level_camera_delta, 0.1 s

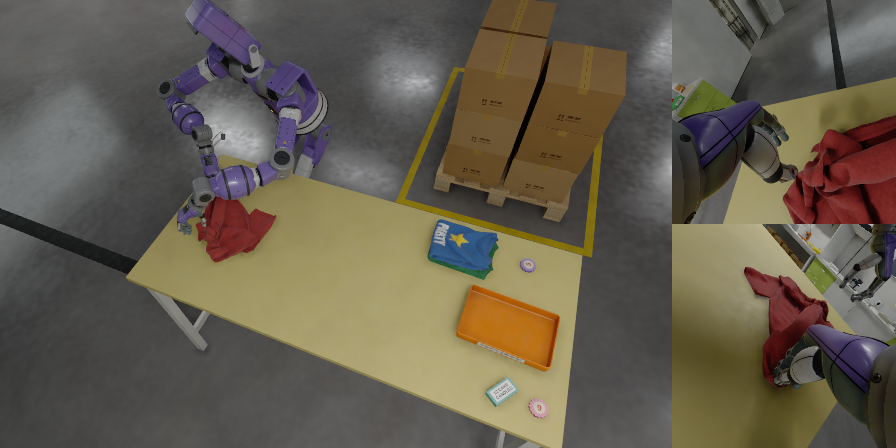R -592 1404 1297, 0 100 0, 23 0 -97, 0, tips 18 41 126, 23 52 126, 7 47 125, -12 47 122. L -601 1299 977, 9 100 1, 99 -9 14, 40, tips 15 -19 124, 21 -75 125, 4 -74 126, -12 -75 122. Base. Camera 1432, -4 80 60, 100 5 0

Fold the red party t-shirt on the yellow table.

R500495498t501539481i495477489m497491495 L505498500500500501501t500500500i500501500m500499500r500501500 B500500500
